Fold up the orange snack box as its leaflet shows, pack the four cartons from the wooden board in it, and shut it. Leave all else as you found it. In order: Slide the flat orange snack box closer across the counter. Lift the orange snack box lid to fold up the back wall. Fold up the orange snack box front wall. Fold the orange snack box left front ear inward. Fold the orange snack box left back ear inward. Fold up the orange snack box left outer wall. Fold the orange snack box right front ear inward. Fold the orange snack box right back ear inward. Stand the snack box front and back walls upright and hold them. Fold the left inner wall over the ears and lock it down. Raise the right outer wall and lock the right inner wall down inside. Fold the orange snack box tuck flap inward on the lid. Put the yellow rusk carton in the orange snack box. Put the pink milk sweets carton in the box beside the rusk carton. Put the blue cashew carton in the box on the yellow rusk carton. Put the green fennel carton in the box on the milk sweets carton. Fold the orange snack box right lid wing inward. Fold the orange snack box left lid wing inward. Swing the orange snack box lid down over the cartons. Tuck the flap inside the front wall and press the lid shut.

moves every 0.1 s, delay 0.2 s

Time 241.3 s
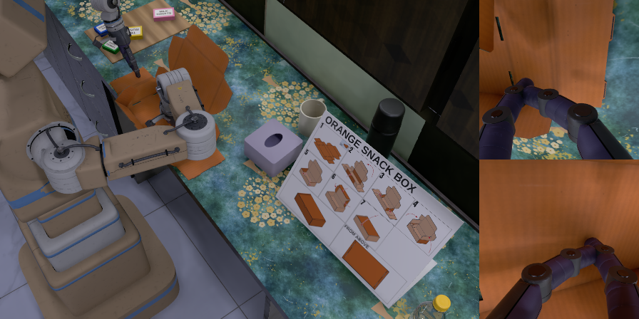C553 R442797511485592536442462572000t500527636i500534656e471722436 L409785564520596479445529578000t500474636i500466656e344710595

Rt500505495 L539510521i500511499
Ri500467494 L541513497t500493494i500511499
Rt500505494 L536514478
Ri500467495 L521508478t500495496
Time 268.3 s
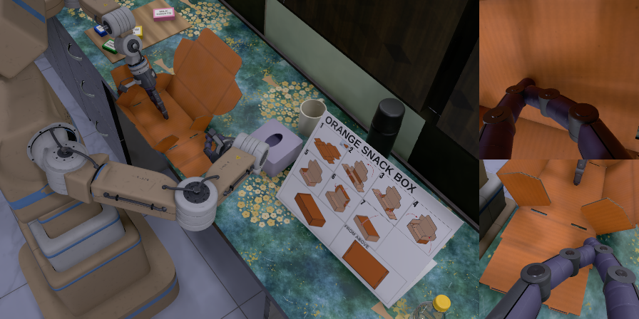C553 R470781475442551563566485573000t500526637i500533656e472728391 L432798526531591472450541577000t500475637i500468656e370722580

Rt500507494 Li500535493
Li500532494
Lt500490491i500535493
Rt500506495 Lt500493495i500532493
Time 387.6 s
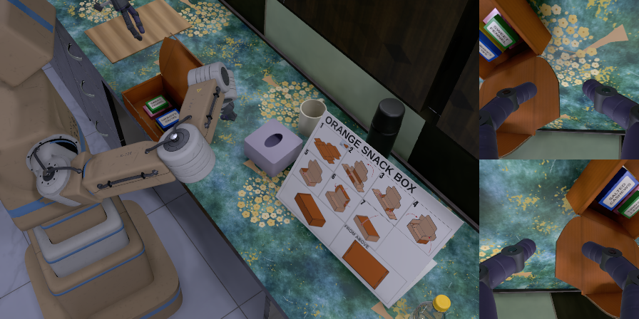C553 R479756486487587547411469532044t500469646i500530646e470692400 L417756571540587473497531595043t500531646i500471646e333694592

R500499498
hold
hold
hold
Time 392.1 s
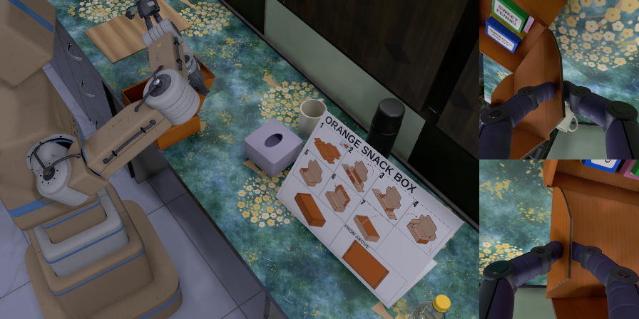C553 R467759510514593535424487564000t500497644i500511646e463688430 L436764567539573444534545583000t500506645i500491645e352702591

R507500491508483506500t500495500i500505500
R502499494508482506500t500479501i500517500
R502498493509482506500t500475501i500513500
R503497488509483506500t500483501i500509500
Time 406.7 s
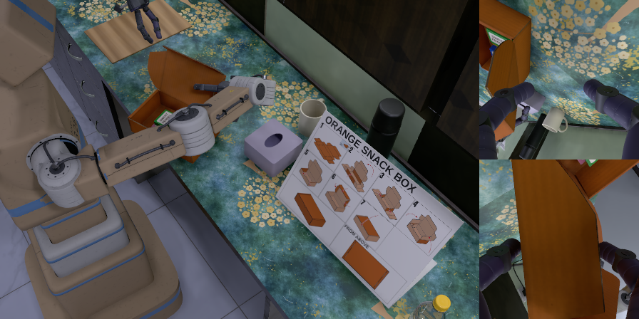C553 R475764516437552558423448462072t500455646i500544647e469715434 L428761572539576449527544586047t500532646i500468647e344700593

R506495488
R508494486
R511493483
R513491480
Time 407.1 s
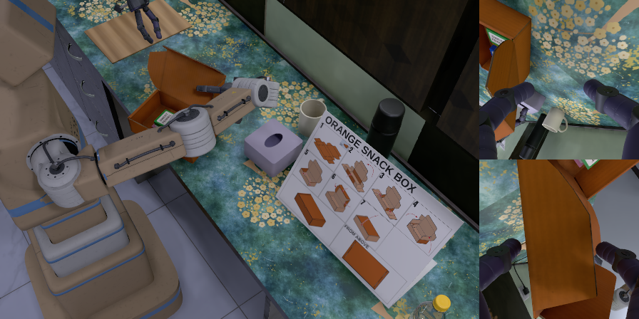C553 R477762513437552558423448462072t500455646i500544647e470714432 L428761572539576449527544586047t500532646i500468647e344700593

R516490476
R517489474
R518489474
R517489475
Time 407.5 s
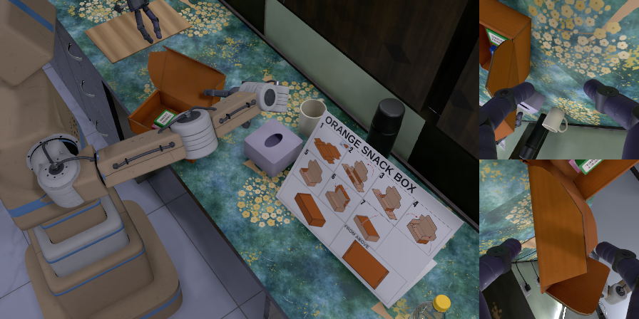C553 R484759504437552558423448462072t500455646i500544647e471713428 L428761572539576449527544586047t500532646i500468647e344700593

R513491478
R508494483
R504496490
hold
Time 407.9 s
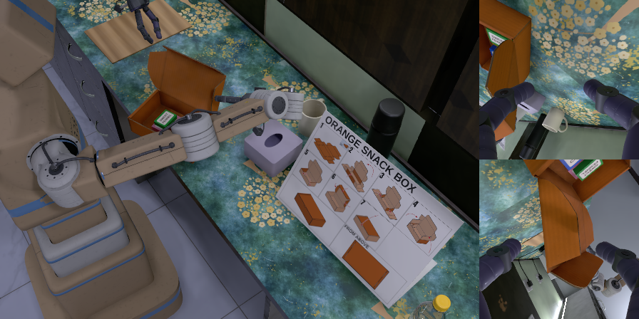C553 R491755496437552558423448462072t500455646i500544647e471713427 L428761572539576449527544586047t500532646i500468647e343700593

hold
R496499498
hold
hold
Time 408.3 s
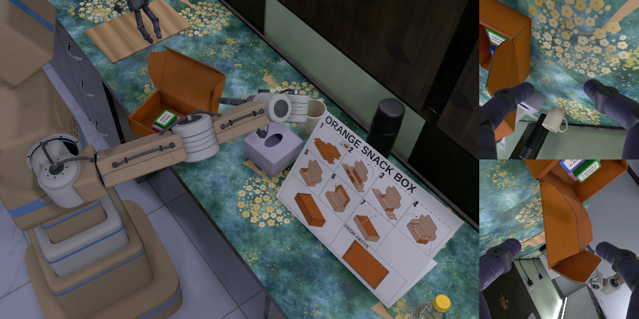C553 R493755494437552558423448462072t500455646i500544647e471714428 L428761572539576449527544586047t500532646i500468647e344700593

L490496482502490502500i500501500
L482494465505480503500t500496499i500506499
L477491458506475502500t500499500i500501500e469498502
L478491458506475501500t500496499i500506499
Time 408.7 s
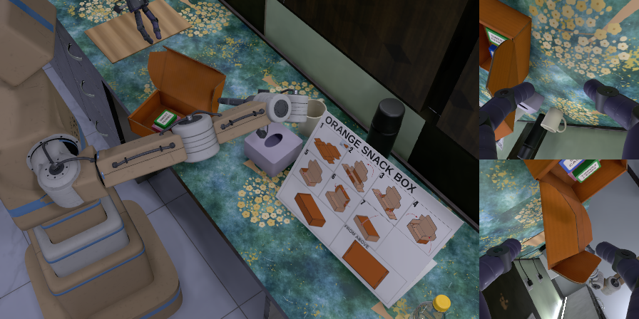C553 R493755494437552558423448462072t500455646i500544647e471714428 L427761570541577451522543587046t500532646i500469647e341701593

L478493456505475502500t500501501i500499501
L482496460504478501500
L500503477500493497500
L518509493496507494500t500495500i500504500
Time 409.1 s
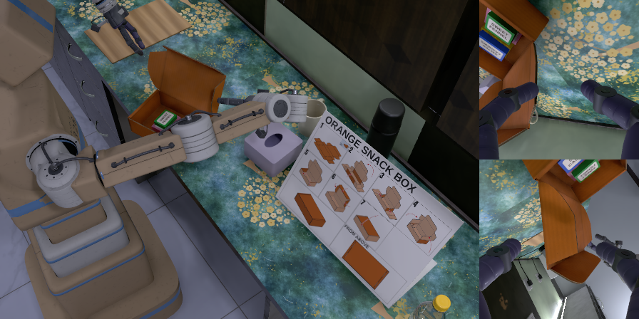C553 R493755494437552558423448462072t500455646i500544647e471714428 L417758551553582479484534592040t500530646i500472646e334696592

L524510501496510494500t500494499i500508498
L522506500498506496500t500495500i500505500
L517502495499503498500t500495500i500505500
L513501494t500496500i500504500
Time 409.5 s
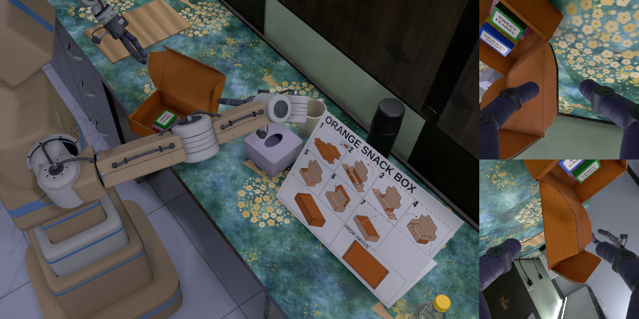C553 R493755494437552558423448462072t500455646i500544647e471714428 L423761548557578475489537592035t500527646i500474647e336700593

L507500496t500495500i500505500
Lt500495500i500505500
Lt500495500i500504500
Lt500495500i500505500
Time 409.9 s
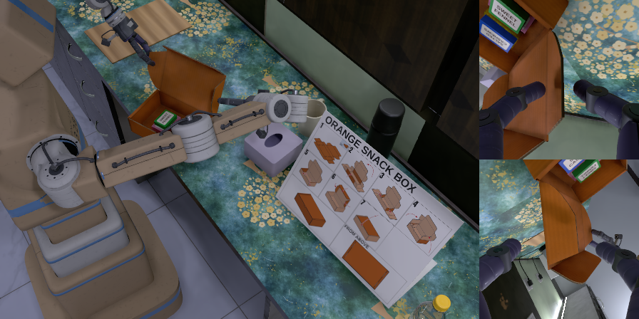C553 R493755494437552558423448462072t500455646i500544647e471714428 L429762546558577473492538592023t500520646i500481646e341701593

Lt500495500i500505500
Lt500495500
Lt500495500i500505500
Lt500495500i500505500
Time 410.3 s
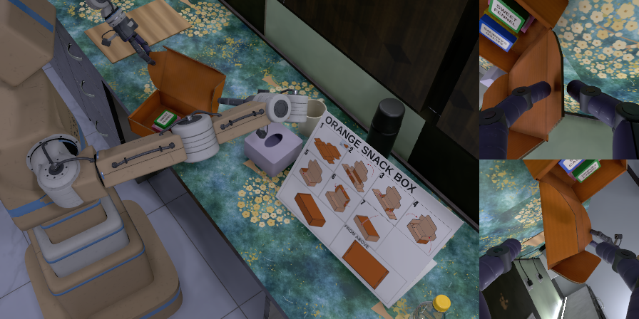C553 R493755494437552558423448462072t500455646i500544647e471714428 L429762546558577473492538592011t500514646i500486646e341701593

Lt500495500i500505500
Lt500495500i500505500
Lt500497499i500505498
Lt500491495i500516492
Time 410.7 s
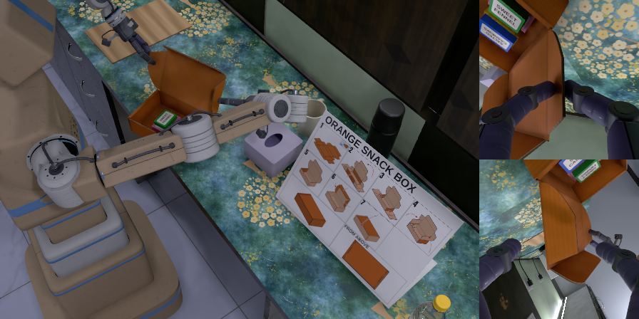C553 R493755494437552558423448462072t500455646i500544647e471714428 L429762546558577473492538592002t500508646i500490647e341701593

Lt500484490i500525485
Lt500482490i500527484
hold
L500499500
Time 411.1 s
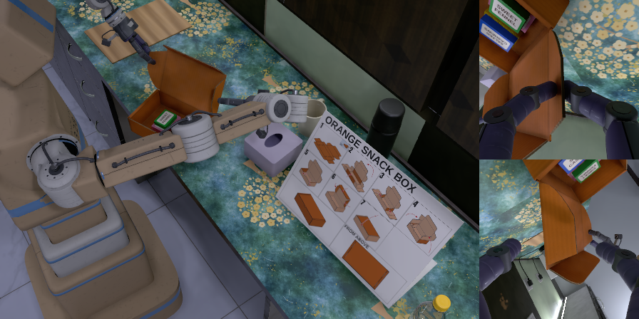C553 R493755494437552558423448462072t500455646i500544647e471714428 L429762546558577473492538592000t500507645i500492646e341701593

L502499502500502500500
L504498505500504500500
L506498507500506500500
L507498508500507500500
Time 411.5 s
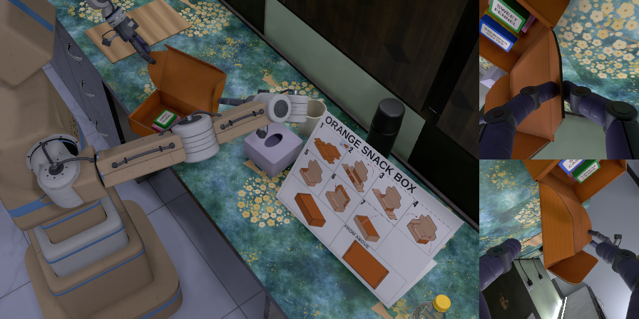C553 R493755494437552558423448462072t500455646i500544647e471714428 L429763547558577472493539592000t500506645i500492646e341701593

L508499508501507500500e508498498
L510499508501508500500
L511498508500508500500
L511499508500509500500
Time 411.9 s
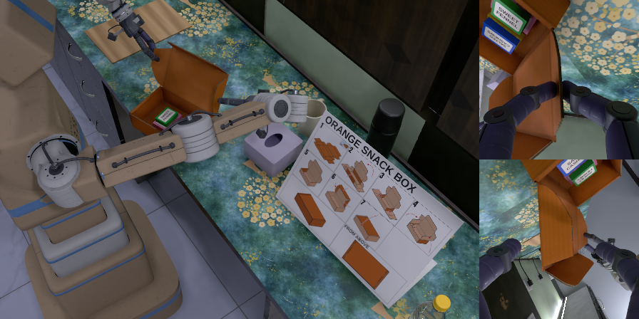C553 R493755494437552558423448462072t500455646i500544647e471714428 L432763550555577467502538592000t500506645i500492646e342701593

L511499509500509500500
L511498508500509500500
L511498507501508500500
L510498506501508500500
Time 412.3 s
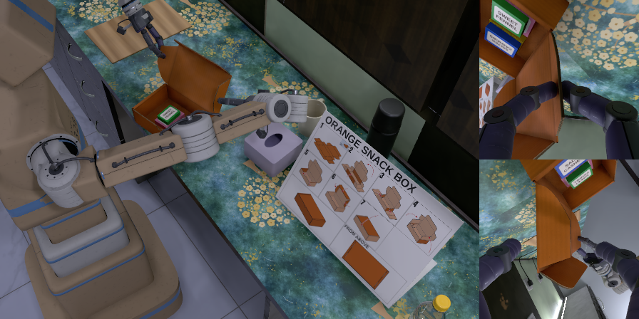C553 R493755494437552558423448462072t500455646i500544647e471714428 L438763554549577459515539591000t500506645i500492646e348701592

L509498505500508499500
L509499504500507499500
L508499503500506500500
L506498503501505500500
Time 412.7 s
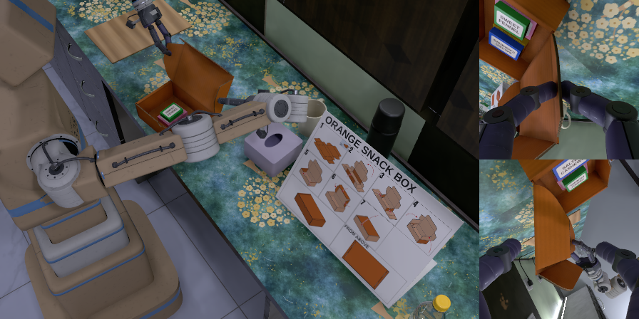C553 R493755494437552558423448462072t500455646i500544647e471714428 L442762556544577454525539589000t500506645i500492646e353701590

hold
hold
L499498499500500500500
hold
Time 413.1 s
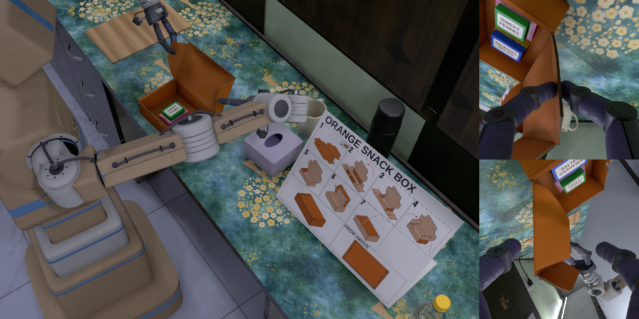C553 R493755494437552558423448462072t500455646i500544647e471714428 L444762558541577451531538587000t500506645i500492646e357700589

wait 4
L498499500
hold
hold
hold
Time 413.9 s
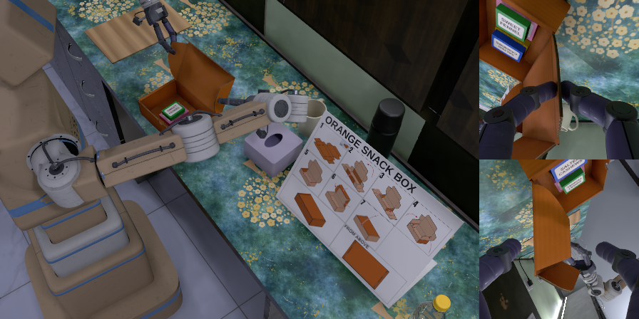C553 R493755494437552558423448462072t500455646i500544647e471714428 L444762558541577451531538587000t500506645i500492646e357700589

R497498497 B500500501
R496498495500501500500 L500499498500501500500 B501498504
R495499492500503500500 L501499496500502500500 B502496508
R495499489501503500500 L503498494500503500500 B503494513
R495498486501503500500 L504498493500503500500 B504493517
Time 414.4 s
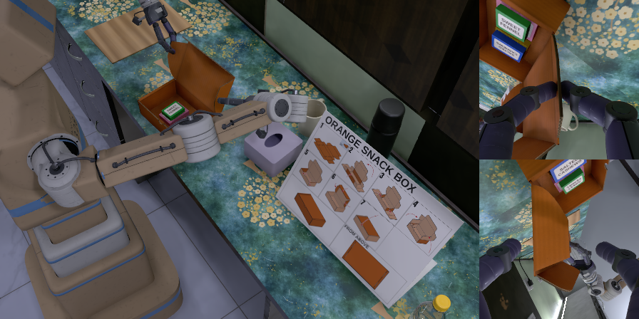C553 R493755494437552558423448462072t500455646i500544647e472713427 L444762558541577451531538587000t500506645i500492646e357700588

R494498485500504500500 L505499492500504500500 B505492519
R493499485500504500500 L505499492501504500500 B506491520
R493499485500504499500 L504499492501504500500 B506491521
R494498485500504500500 L504499492500504500500 B505491521
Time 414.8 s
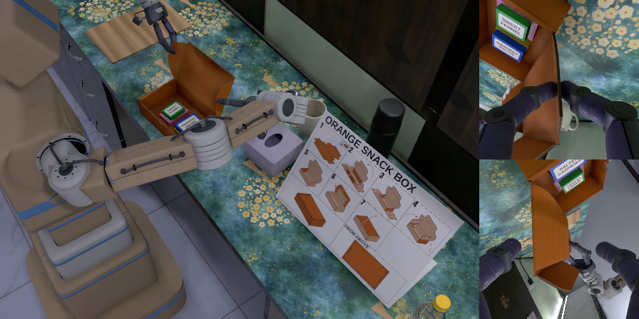C553 R493755494437551559423448463072t500455646i500544647e479708419 L444762558541577451532539587000t500506645i500492646e357700585

R494498486500504500500 L504499493500504500500 B504492519
R494498488500503500500 L502498494500503500500 B504492517
R496498490500502500500 L502499495500502500500 B504494513
R497498493 L501499496500502500500 B503496509
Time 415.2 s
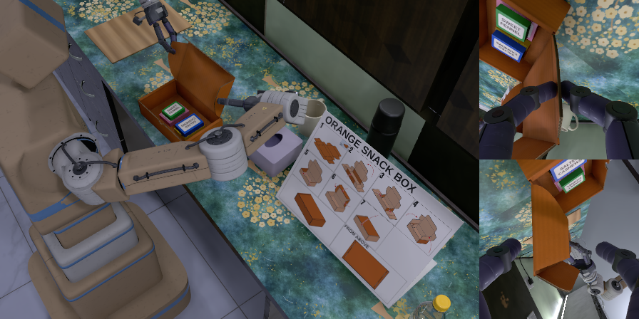C553 R493755494437551559423449463072t500455646i500544647e487707411 L444762558541577451532538587000t500506645i500492646e358699581

hold
hold
hold
hold
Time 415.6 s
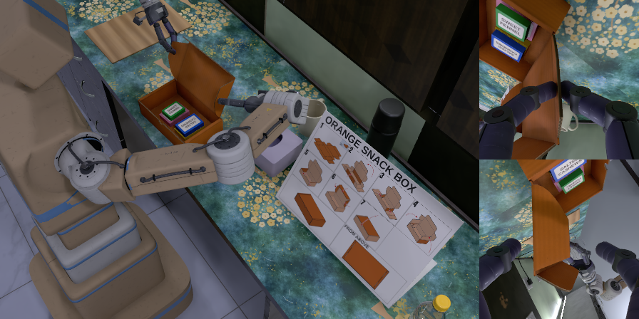C553 R493755493437551558423448462072t500455646i500544647e491707409 L445762558541577451531538587000t500506645i500492646e358699579

R502507507500502497500t500512500i500489500 Lt500479488i500532480
R506514515500505494500t500507500i500491499 Lt500478487i500533479
R507518519500506493500t500503500i500497500
R506516518500505494500t500502500i500498500 Li500533478
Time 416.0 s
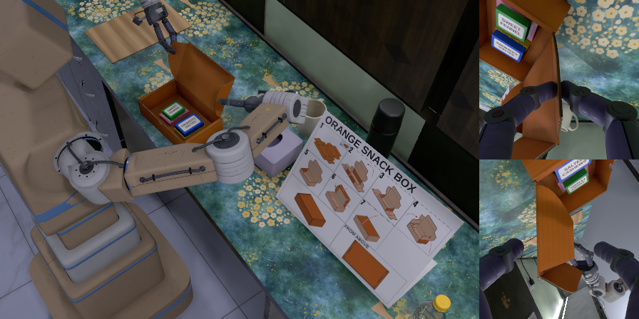C553 R494757495439553559421451463061t500461646i500539647e491707410 L444762558541577451531538587000t500506645i500492646e358699579

R499509515501499497500t500512498i500484497
R491502512503494500500t500504500i500495500
R485499513504491502500t500508499i500489498
R484499515504491503500t500498501i500504501
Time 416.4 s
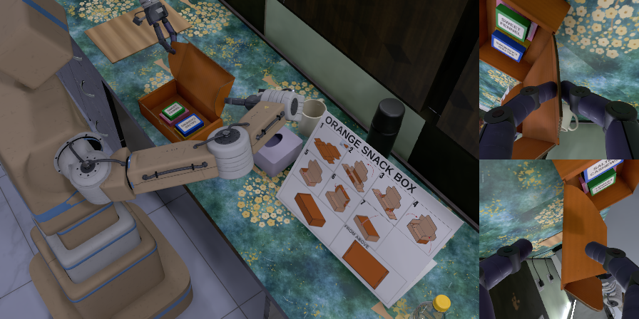C553 R495763503443556561418456464043t500469645i500529646e491710415 L445762558541577451531538587000t500506645i500492646e358699579

R486499515503491503500i500504501
R489499513504491503500
R491500511504491503500i500504501
R492500510503492503500t500501500i500501500
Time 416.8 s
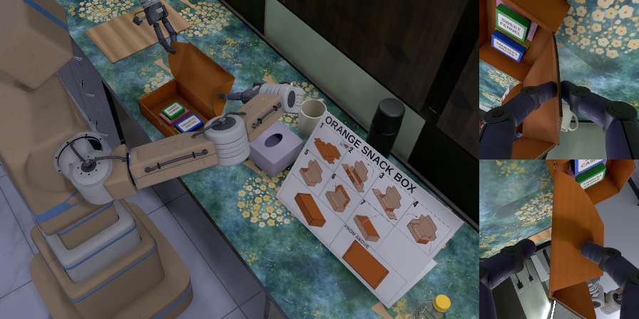C553 R490763509434550555425455452044t500469646i500529646e489713425 L444762558541577451531538587000t500506645i500492646e358699579

R492500508502494503500i500501500
R493500506502496502500t500501500
R494499505t500505499i500492499
R495499504t500507499i500488498
